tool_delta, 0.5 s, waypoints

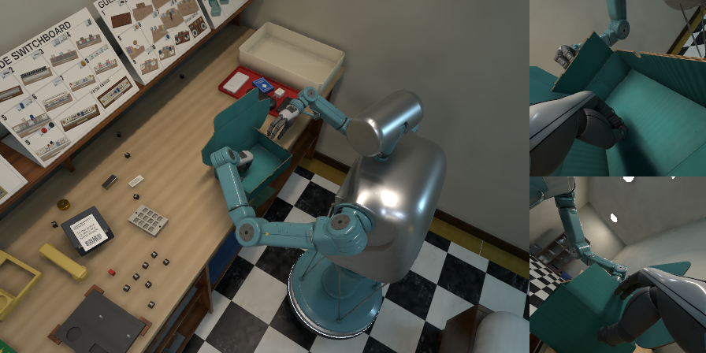R 135 1109 995, -46 71 -53, -47 -71 -53, 65, tips 15 6 124, 21 86 125, 4 87 125. L 11 1200 884, -4 99 13, -66 8 -75, 0, tips 15 -43 123, 21 -49 125, 7 -47 124. Base. Camera 2017, 7 81 58, 100 -8 0

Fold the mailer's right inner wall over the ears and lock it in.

R498505517500500500502t500500500i500502500m500500500 L502500512500501500500t505468482i498521488m498508495 B500500500
